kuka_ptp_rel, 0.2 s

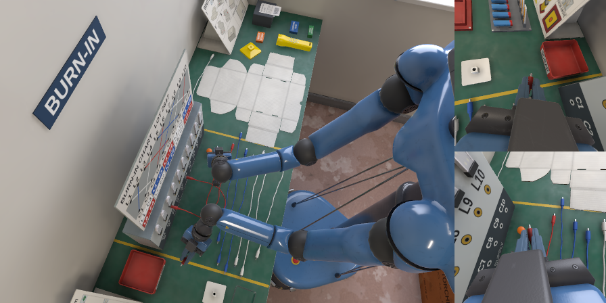R joints -29 30 65 -45 -98 94, 603 -101 883, 26 -65 -71, -94 -35 -3, 11. L joints -2 16 85 -42 -84 71, 593 346 876, 26 65 -71, 94 -34 4, 11. Torso joints 686. Base. Camera 437 434 2066, 10 -42 -90, -96 -27 2

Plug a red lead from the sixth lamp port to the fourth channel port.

R: PTP_REL {A1 -0.73, A2 -4.11, A3 9.04, A4 0.01, A5 2.46, A6 -7.76}
R: GRIP(0.3)
L: PTP_REL {A1 -0.18, A2 -4.67, A3 7.45, A4 3.37, A5 4.14, A6 -6.69}
L: GRIP(0.3)
